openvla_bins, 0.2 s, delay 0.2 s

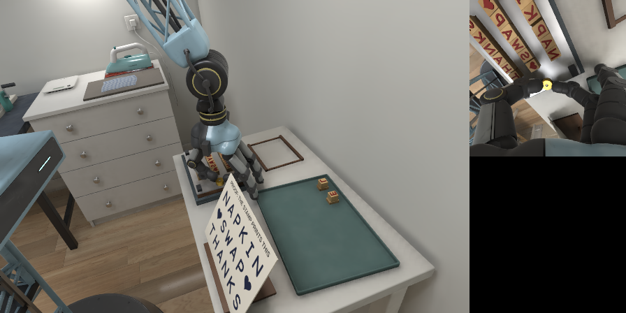R -36 60 739, 6 81 59, 96 12 -26, 14, tips 0 -20 159, 30 95 176, 0 17 158, -30 95 176. Base. Camera 502, -12 -82 -57

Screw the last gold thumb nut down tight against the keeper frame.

130 127 126 128 128 127 0 128 128 128 128 128 128 128 128 128 128 128 128 128 128 128
